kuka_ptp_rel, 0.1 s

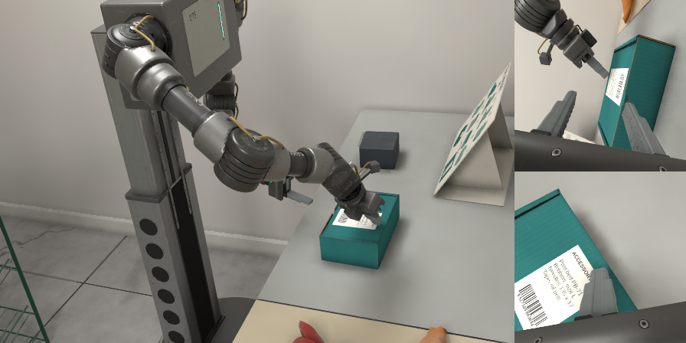R joints 63 25 -101 83 -29 -18 65, 564 -67 100, 31 45 -84, 91 -39 13, 0. L joints -16 4 -58 94 41 7 -91, 367 -16 133, 95 -29 -10, -11 1 -99, 61. Torso joints 920. Base. Camera 890 -1364 1031, -39 78 -49, 92 38 -12

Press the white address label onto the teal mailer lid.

R: PTP_REL {A1 -0.17, A2 -0.20, A3 -0.05, A4 -0.60, A5 0.23, A6 0.30, A7 -0.26}
R: GRIP(0.3)
L: PTP_REL {A1 0.21, A2 0.32, A3 -0.43, A4 0.17, A5 0.48, A6 -0.22, A7 0.21}
L: GRIP(69.4)
